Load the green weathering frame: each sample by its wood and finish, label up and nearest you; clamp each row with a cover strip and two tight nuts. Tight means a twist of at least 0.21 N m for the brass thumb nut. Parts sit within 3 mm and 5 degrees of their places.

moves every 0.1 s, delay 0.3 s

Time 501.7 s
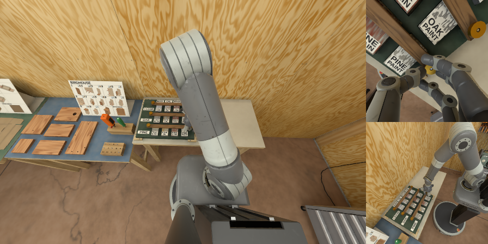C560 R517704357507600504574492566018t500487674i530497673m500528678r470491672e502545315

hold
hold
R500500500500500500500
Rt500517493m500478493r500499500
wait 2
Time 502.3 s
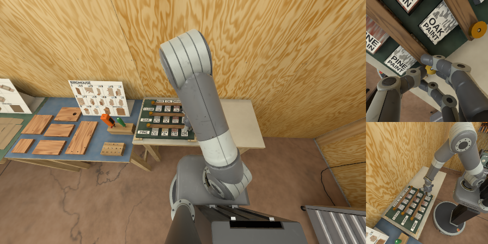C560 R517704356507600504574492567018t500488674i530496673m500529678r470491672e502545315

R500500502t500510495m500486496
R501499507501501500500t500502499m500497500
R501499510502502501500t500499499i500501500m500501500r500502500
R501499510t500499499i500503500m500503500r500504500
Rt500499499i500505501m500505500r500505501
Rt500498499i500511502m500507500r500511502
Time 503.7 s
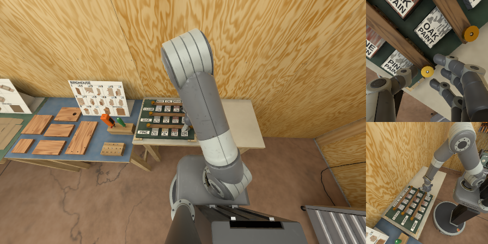C560 R517704359506600506575491566048t500468675i530525677m500539678r470522677e503545316

R503498502494483505500i500501500r500501500
R503499502496471503500
R501499500498461501500m500498500
R500499499499455501500
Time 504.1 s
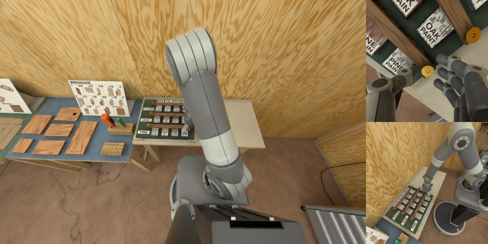C560 R518703359502600501565498576037t500469676i530527678m500530678r470527678e509544318

R500500500500452501500
R501500501500451500500
R500500500500450500500
R500500500500450500500
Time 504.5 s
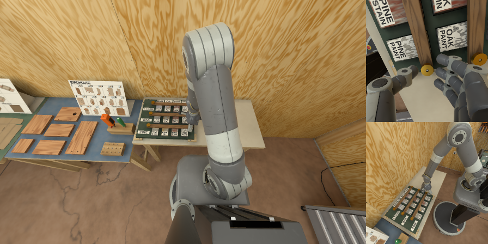C560 R518703360500600500514500599035t500469676i530528678m500528678r470528678e518543321

R501500500501452501500
R502501499502456502500
R502502499503462504500
R502502499503472505500
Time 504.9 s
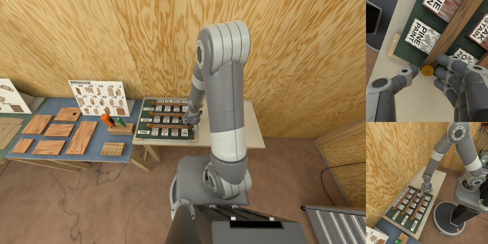C560 R518703360500600501434499575035t500470676i530528678m500528678r470528678e526542323

R503501499502482505500
hold
R500500500500499501500
hold
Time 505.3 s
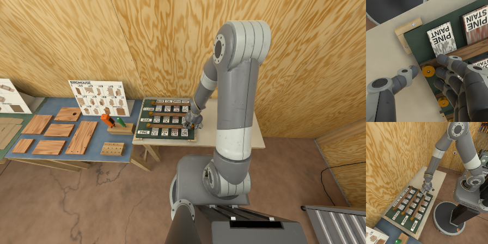C560 R519704359494600503409493540035t500470676i530528678m500528678r470528678e538543324

hold
hold
Rt500505500i500495500m500495500r500495500
hold
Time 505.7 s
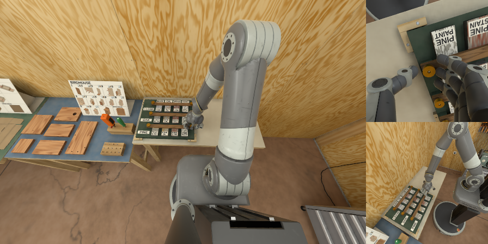C560 R519704359492600503407491537036t500470676i530528678m500528678r470528678e539543325

Rt500505500i500495500m500499500r500495500
Rt500505500i500495500m500501500r500495500
Rt500505500i500495500r500495500
Rt500505500i500495500r500495500
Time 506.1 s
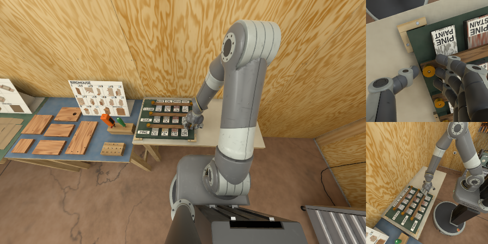C560 R519704359492600503408491537030t500474676i530524678m500527679r470524678e539543325

Rt500505500i500495500r500495500
Rt500505500i500495500r500495500
Rt500505500i500495500r500495500
Rt500499500i500495500r500495500
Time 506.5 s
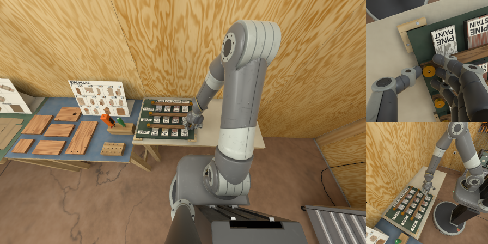C560 R519704359492600503408491537026t500479676i530518678m500528679r470518678e539543325

Rt500499500i500495500r500495500
Ri500495500r500495500
Ri500495500r500494500
Rt500504498i500499499m500497499r500499499
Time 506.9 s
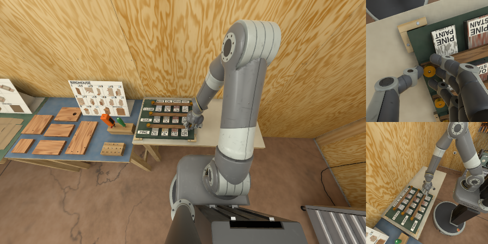C560 R519704359492600503408491537025t500480676i530513678m500528679r470513678e539543325

Rt500514494i500495497m500492497r500495497
Rt500523490i500492495m500487496r500492495
R500500500500502500500t500525488i500490495m500485495r500490495
R499499500500508500500t500523489i500493497
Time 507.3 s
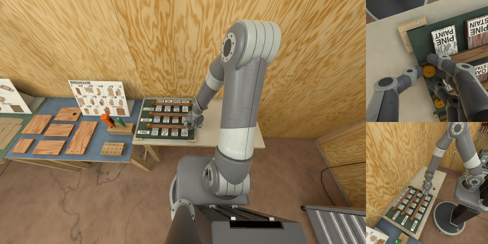C560 R519704359492600503408491537023t500481675i530508677m500527678r470508677e539543325

R498499500500515500500t500521490m500483495
R497499500500520500500m500482495
R497499500500522500500m500481495
R497499501500522500500
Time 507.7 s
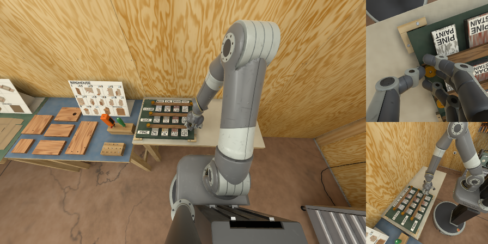C560 R519704359492600504413491548021t500485674i530499673m500529678r470498673e537543324

R496499500500521500500
R495499500501521500500
R495499500501520500500
R495499500500519500500
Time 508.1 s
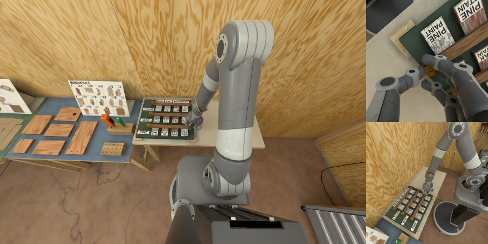C560 R519704359494600506432491573020t500485674i530499673m500528678r470498672e533542323

R494499501500519500500
R495499502500518500500t500519491
R496499503500517500500
R497499503501517500500m500481494
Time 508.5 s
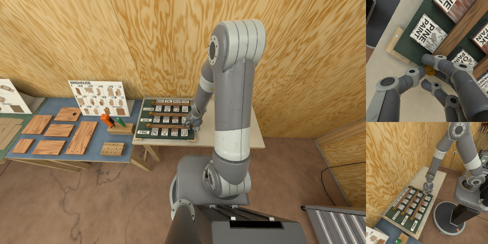C560 R519704358496600507453491588020t500486674i530498673m500529678r470498672e528542322

R498499503501514500500
hold
hold
R497499504501501500500
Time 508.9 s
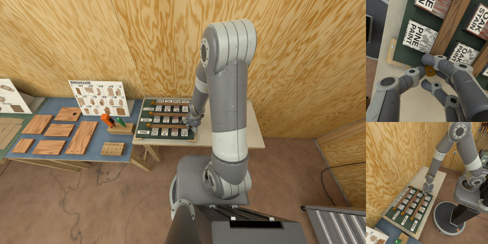C560 R519704358498600508477491597020t500486674i530498673m500529679r470498672e524542321

hold
hold
R500500500500500500500
hold
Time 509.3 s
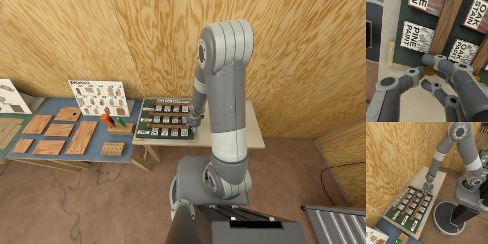C560 R519704358498600508481491598020t500486674i530498673m500529679r470498672e523542321

R499500501i500499500m500479493r500499500
Rt500517492
R500500500
Ri500499500m500478493r500499500
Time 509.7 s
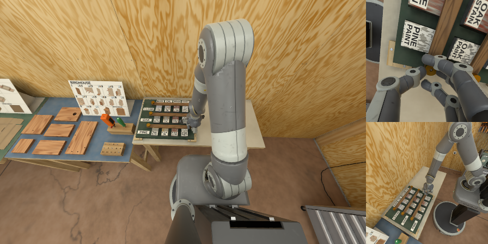C560 R519704358498600508481492598019t500487674i530498673m500529679r470498672e523541321

hold
hold
R500500500
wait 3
Rt500515494m500480494
R498499502t500507498m500490498
R496498504t500499500m500501500
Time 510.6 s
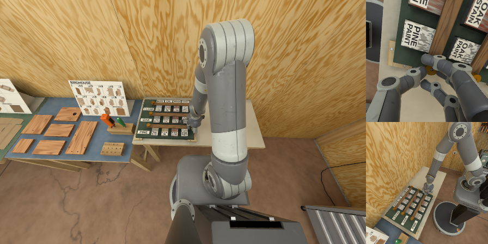C560 R520704357498600509481491598018t500488674i530497673m500529679r470497672e524541321

R495499505t500499499i500502500m500502500r500502500
Rt500498499i500504500m500503500r500504500
Rt500499499i500505501m500504500r500505501
Rt500492500i500518503m500509500r500518503
Rt500487500i500524504m500508499r500524504
